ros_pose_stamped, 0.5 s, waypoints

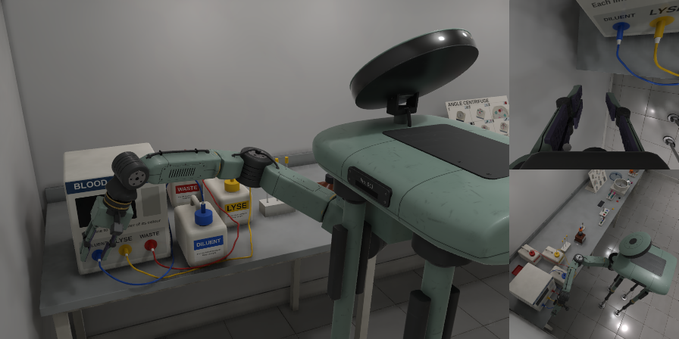R 465 640 963, 15 42 -89, 10 -91 -41, 40. Base. Camera -578 621 1565, 87 -34 -37, -37 -93 0
pose: {position: {x: 0.4652, y: 0.6401, z: 0.9629}, orientation: {x: -0.972, y: -0.030, z: -0.086, w: 0.215}}
gripper: {position: 0.0399}
base: {forward: 0.0000, left: 0.0000, turn_left: 0.000}

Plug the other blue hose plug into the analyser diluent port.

finished: true
